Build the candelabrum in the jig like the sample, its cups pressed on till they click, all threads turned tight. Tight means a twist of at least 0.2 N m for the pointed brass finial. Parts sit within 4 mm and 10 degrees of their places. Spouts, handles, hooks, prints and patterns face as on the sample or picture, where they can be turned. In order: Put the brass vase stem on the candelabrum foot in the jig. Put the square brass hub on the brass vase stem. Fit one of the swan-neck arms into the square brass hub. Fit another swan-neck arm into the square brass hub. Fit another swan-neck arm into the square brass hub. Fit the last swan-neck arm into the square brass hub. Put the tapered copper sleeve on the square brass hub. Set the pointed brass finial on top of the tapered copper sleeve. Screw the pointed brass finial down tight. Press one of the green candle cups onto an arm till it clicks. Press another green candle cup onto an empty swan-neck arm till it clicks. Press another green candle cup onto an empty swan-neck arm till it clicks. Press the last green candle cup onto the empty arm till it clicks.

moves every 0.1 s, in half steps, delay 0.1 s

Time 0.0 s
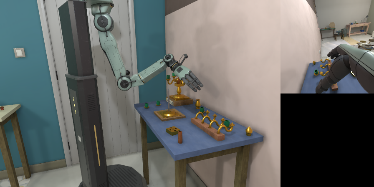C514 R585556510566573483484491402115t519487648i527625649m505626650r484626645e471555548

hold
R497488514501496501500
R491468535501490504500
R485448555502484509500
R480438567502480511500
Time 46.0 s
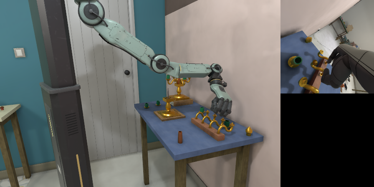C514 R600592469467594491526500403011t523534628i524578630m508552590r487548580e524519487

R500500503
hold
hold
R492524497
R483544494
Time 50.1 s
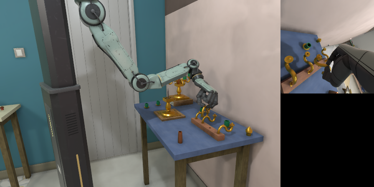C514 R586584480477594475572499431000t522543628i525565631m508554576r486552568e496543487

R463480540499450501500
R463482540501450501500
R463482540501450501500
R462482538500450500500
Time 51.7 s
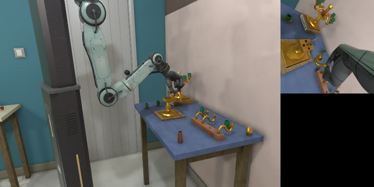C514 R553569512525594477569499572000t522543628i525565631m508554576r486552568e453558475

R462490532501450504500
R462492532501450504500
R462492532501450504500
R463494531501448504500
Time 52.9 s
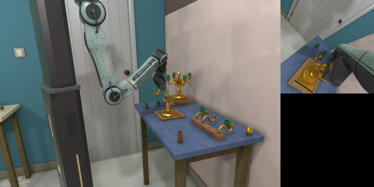C514 R533568535530595508473500596000t522543628i525565631m508554576r486552568e460557477

R503506503501498501500
hold
hold
hold
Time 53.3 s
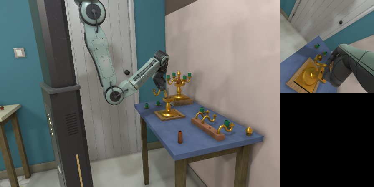C514 R533569536529595509471500596000t522543628i525565631m508554576r486552568e460557477

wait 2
R501502501503498503500
R503504503505498506500
R506504503507496505500
R506504503507496505500
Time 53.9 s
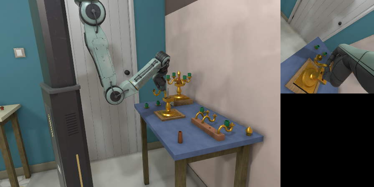C514 R533570536526596513469496595000t522543628i525565631m508554576r486552568e461557477

R503506503
R501508501
R500510500
R500512500
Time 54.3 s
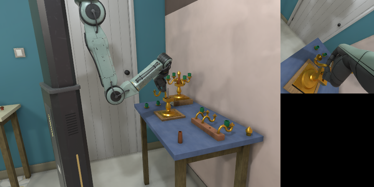C514 R534572537525596515469494595000t522543628i525565631m508554576r486552568e462557477

R500512500
R499510499
R499506499
hold
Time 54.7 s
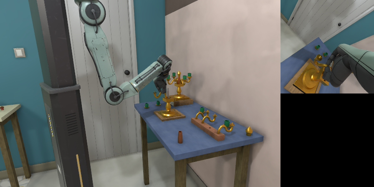C514 R534574537525596515469494595000t522543628i525565631m508554576r486552568e461557477

hold
R500502500500498500500
R501506499500494500500
R500506497500494500500
R500506497500494500500
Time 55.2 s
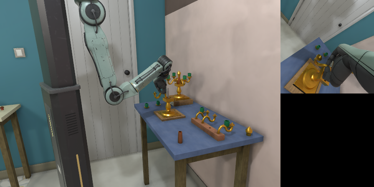C514 R534575537524596516466493594000t522543628i525565631m508554576r486552568e461557477

hold
hold
hold
R500504500t501511495i502489493
R500508500t500500499i500499500
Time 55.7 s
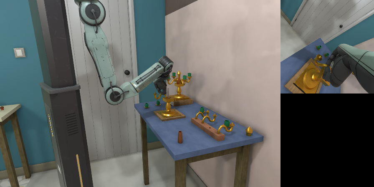C514 R534576537524596516464493593000t522543628i525565631m508554576r486552568e461557477

Rt500499500i500501500
hold
Rt501500500
Rt500499500i500501500
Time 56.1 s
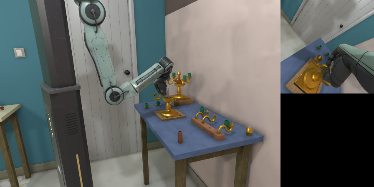C514 R534577537524596516464493593000t522541628i525567631m508554576r486552568e461557477

Rt500495500i499505499m500500501r500500501
Rt500493501i499509499m500499506r500498505
Rt500495500i499507499m500498509r501497508
Rt500499500i500503500m500498509r501497508
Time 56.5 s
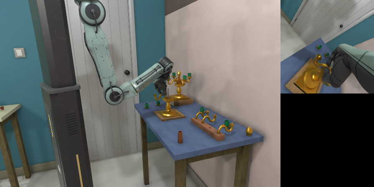C514 R534577537524596516464493593007t522537628i524572630m508554578r486551569e461557477

R496486496t500498500i500503500m499500507r500499506
R492460491t500499500r500500504
R507450475499504501500
R536464451497506503500m500500501
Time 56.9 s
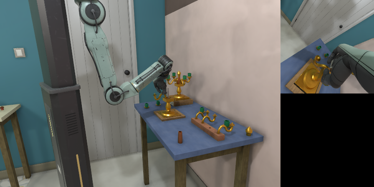C514 R533571535524596516464494593012t522534628i524578630m508553589r486548579e463556477

R562486437497508503500
R578506437494508503500
R585516441494508503500
R586522448496508504500
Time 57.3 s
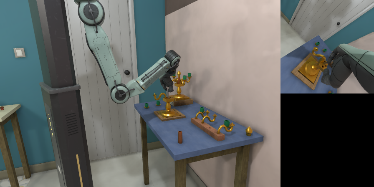C514 R547569522523597512470495595012t522534628i524578630m508552589r487549579e475554476

R587524453494508505500
R591526457493506507500
R591530460494504508500
R585530465494502508500
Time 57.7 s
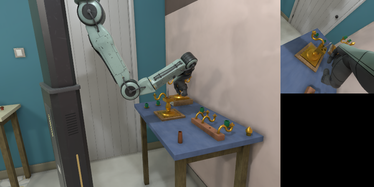C514 R564574512519598508475497597012t522534628i524578630m508552589r487549579e487549474

R578532469494500508500
R568536473494500508500
R559540478494500508500
R544542486496500504500
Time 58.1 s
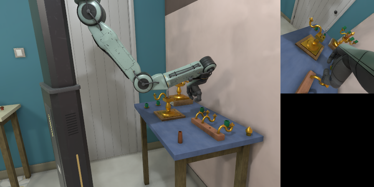C514 R581582505511599504475499597012t522534628i524578630m508552589r487549579e503540473

R529542493
R514534498497500500500
R506520500
hold
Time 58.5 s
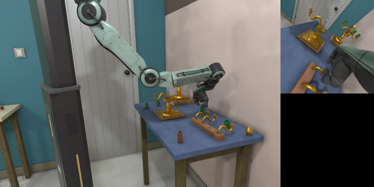C514 R589590502508600502475500597012t522534628i524578630m508552589r487549579e511534472

R499502501
hold
hold
R501524501501498499500
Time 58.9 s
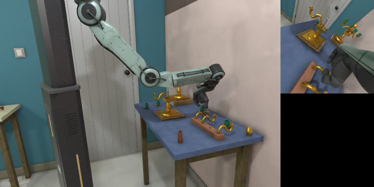C514 R589591503508600502475500597012t522534628i524578630m508552589r487549579e511534472

R503548503
R504552502
R504542502
R503524500
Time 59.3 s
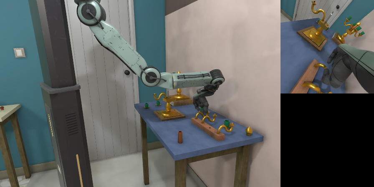C514 R589601503508600502474500597012t522534628i524578630m508552589r487549579e512533472

hold
hold
hold
hold
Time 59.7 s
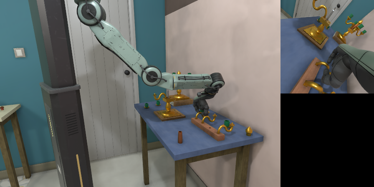C514 R590603503509600502474500597012t522534628i524578630m508552589r487549579e512533472

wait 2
Rt500503500i500497500
R500500500501500499500t500505500i500496500
Ri500496500
Ri500495500
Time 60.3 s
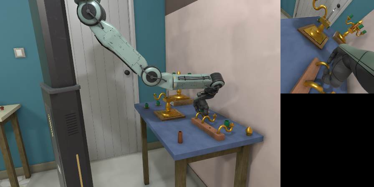C514 R590603503509600503474500597008t522536629i524576630m508552589r487549579e512533472

hold
Rt500501500i501495500
Rt500502500i501495500
Ri501495500
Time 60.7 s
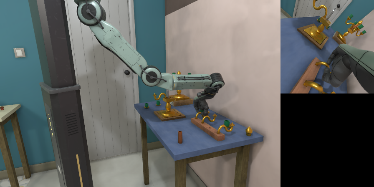C514 R590603503509600503474500597003t522539629i524571630m508552589r487549579e512533472

Rt499500500i499500500
Rt501507496i501494496m500500499r500500499
Rt502515492i503486491m500500496r500500496
Rt503521488i504481487
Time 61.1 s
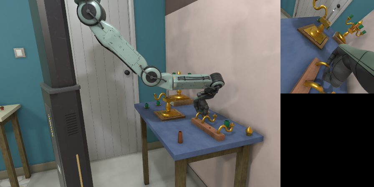C514 R590603503509600503474500597000t522541628i525567630m508552589r487549579e512533472

Rt503520489i503482488m500500496r500500496
Rt503521489i502480488m500500496r500500497
R501496501i503480488m500500496r500500497
R501480501m500500496r500501497
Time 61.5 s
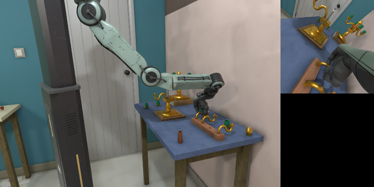C514 R589603503509600503474500597000t521542628i525567630m508553583r487549573e512533472

R501460504m500500496r500501497
R495438518
R483430535m500500497r500501497
R469438555501498499500
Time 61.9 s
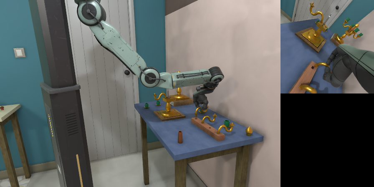C514 R588591507510599503474500597000t521542628i525567631m508553578r487550570e509536474

R459448570m500501498r500501498
R456456579501498499500
R456460579
R456462579501498499500
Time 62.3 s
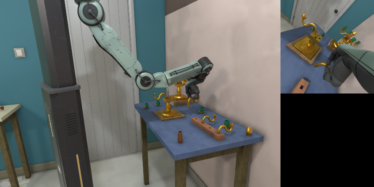C514 R578580523511599504473500596000t521542628i525567631m508554576r487551568e502541480

R454462580501498499500
R454462580501498499500
R454462580501498499500
R456464573
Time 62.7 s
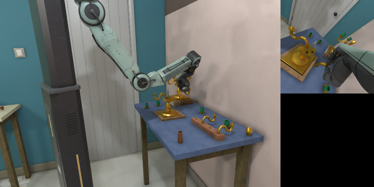C514 R568572541513599504472500596000t521542628i525567631m508554576r487551568e497543487

R456468565501498499500
R460482539
R467496511
R480504496503500500500
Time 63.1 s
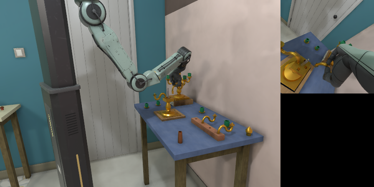C514 R560568550514599504471500596000t521542628i525567631m508554576r487551568e493544491

R493504493
R499504493
hold
hold
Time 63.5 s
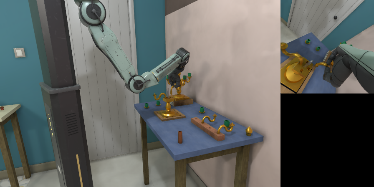C514 R558569549514599505471499596000t521542628i525567631m508554576r487551568e491546490

R500498500
hold
Rt506521488r500501500
hold
hold
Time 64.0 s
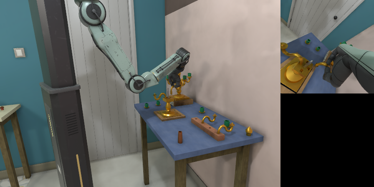C514 R558568549514599505471499596000t521542628i525567631m508554576r487551568e491546490

R498502491497502503500
R495504483494504505500
R492508480494504505500
R494510481494502505500
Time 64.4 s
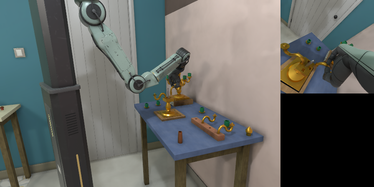C514 R558569547512599503473500596000t521542628i525567631m508554576r487552568e491546489

R496510490497502503500
R499508499
R500510500
R500510500
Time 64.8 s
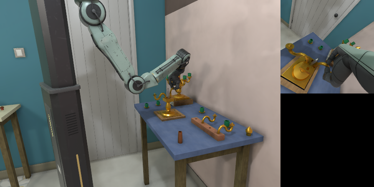C514 R557571545510600501474502597000t521542628i525567631m508554576r487552568e490546488

R500510500
R500510500
R499510499
R497510500
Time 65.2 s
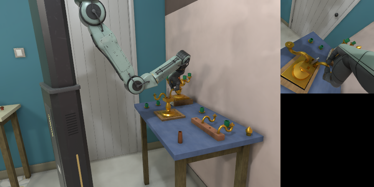C514 R557573545510600501474502597000t521542628i525567631m508554576r487552568e489547488

R497510500
hold
hold
hold
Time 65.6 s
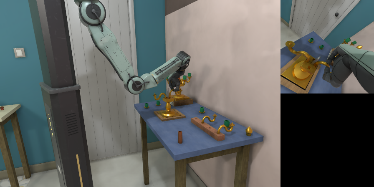C514 R557574545510600500474502597000t522542628i525567631m508554576r487552568e489547488

R500488506
R502476511
R505476517
R503480519
